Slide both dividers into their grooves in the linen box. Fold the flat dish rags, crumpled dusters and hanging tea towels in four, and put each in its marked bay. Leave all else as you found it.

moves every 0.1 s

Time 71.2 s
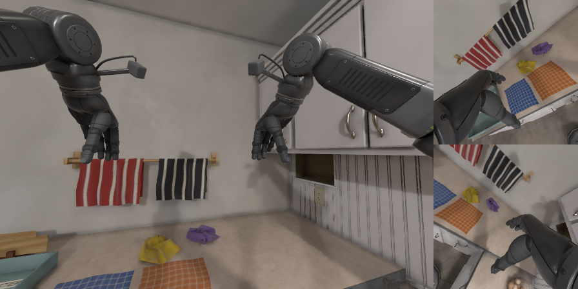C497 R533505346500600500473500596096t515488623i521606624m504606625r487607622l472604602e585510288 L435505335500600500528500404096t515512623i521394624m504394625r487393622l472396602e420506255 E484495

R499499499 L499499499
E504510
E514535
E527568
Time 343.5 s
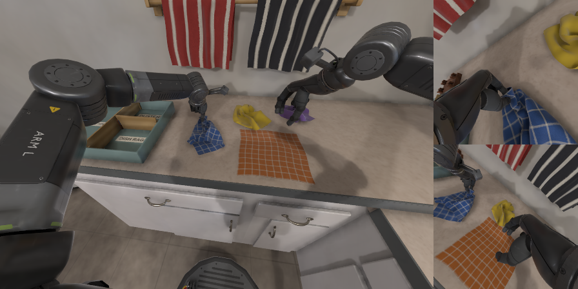C544 R554567348483598497486500599050t515514624i523579625m506579626r490540566l479539560e621532268 L484602396500600500513500401000t512459624i517448626m506455563r490457556l478458551e432535317 E508542

L499499482 B516500502
L499499482 B516500501
L499498482 B516500502
L499499484 B514501501
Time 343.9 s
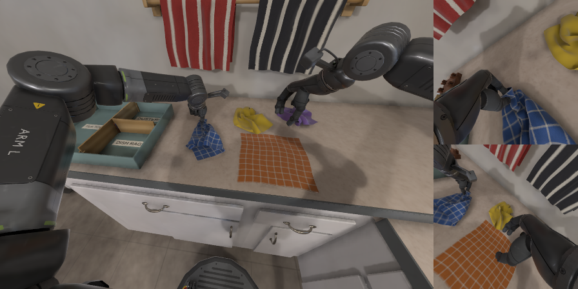C544 R554567348483598497486500599050t515514624i523579625m506579626r490540566l479539560e620532268 L484602390501600500513500401000t512459624i517448626m506455563r490457556l478458551e429531315 E508542

L498499485 B513501501
L499499486500501500500 B511500501
L499499488 B510500502
L500499490 B508500501
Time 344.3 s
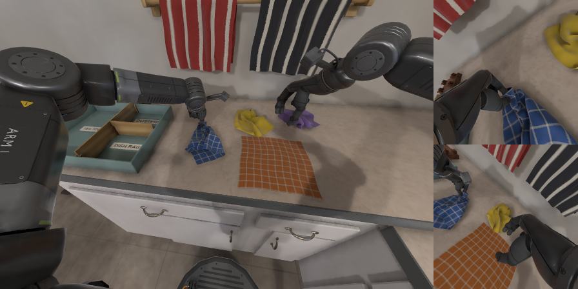C544 R554567348483598497486500599050t515514624i523579625m506579626r490540566l479539560e621532268 L483602385500600500512500401000t512459624i517448626m506455563r490457556l478458551e426530314 E508542

L499499494 B505500500
L499499496 B503500500
hold
hold
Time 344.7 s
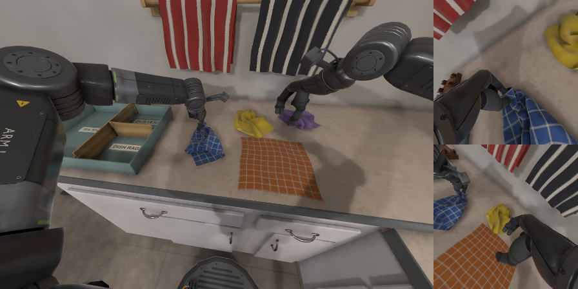C544 R554567348483598497486500599050t515514624i523579625m506579626r490540566l479539560e621532269 L483602384500600500512500401000t512459624i517448626m506455563r490457556l478458551e425529314 E508542

hold
R499499499500499500500 L500499499500503500500
R499499499500498499500t500501500m500499500 L500499500500506500500
R498499498500497498500 L499499500500510500500
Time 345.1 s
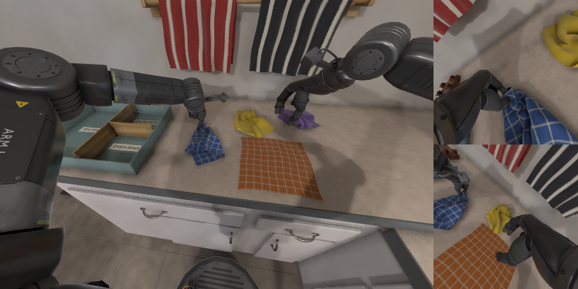C544 R554567348484599497484500599050t515514624i523579625m506579626r490540566l479539560e620532269 L483602384500600500507500400000t512459624i517448626m506455563r490457556l478458551e424530314 E508542

R497500498500495498500t500502500 L499498499500513500500
R495500498501494498500t500501500i500499500 L499498499500515500500
R494501498501493498500i501500500m500499500 L499498499501516500500
R493501498501493498500i500499500 L499499500501516500500
